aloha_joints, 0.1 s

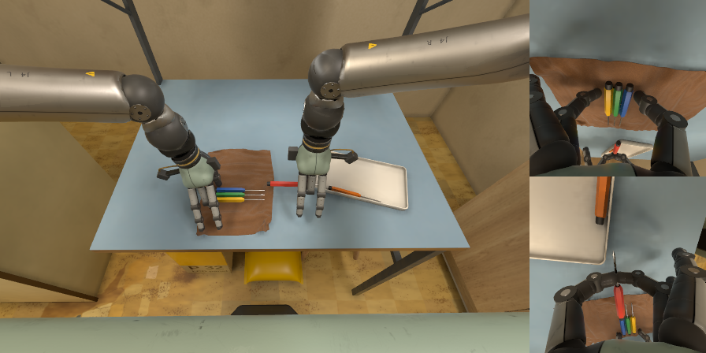R joints 106 26 -114 108 -70 13 -6, 467 -115 42, -9 -1 -100, -99 6 9, 0, tips 0 -9 128, 23 82 143, 0 4 130, -23 82 143. L joints 103 41 -116 117 -56 5 -15, 460 125 23, 0 -24 -97, 100 0 -1, 46, tips 0 33 145, 23 -103 129, 0 -31 147, -23 -103 129. Torso joints 678. Base. Camera 127 0 574, 57 -1 -82, -1 -100 0
[1.795, 0.719, -2.027, 2.042, -0.986, 0.083, -0.269, 0.37, 0.000, 0.033, 0.145, 0.023, -0.103, 0.129, 0.000, -0.031, 0.147, -0.023, -0.103, 0.129, 1.843, 0.453, -1.998, 1.887, -1.227, 0.226, -0.110, 0.00, 0.000, -0.009, 0.128, 0.023, 0.082, 0.143, 0.000, 0.004, 0.130, -0.023, 0.082, 0.143, 0.678, 0.000, 0.000, 0.000]

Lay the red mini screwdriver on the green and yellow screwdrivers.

[1.797, 0.720, -2.027, 2.044, -0.986, 0.083, -0.269, 0.37, 0.000, 0.034, 0.145, 0.023, -0.102, 0.130, 0.000, -0.031, 0.147, -0.023, -0.103, 0.129, 1.825, 0.350, -1.963, 1.866, -1.223, 0.230, -0.047, 0.00, 0.000, -0.007, 0.127, 0.023, 0.082, 0.143, 0.000, 0.000, 0.128, -0.023, 0.083, 0.143, 0.677, 0.000, 0.000, 0.000]
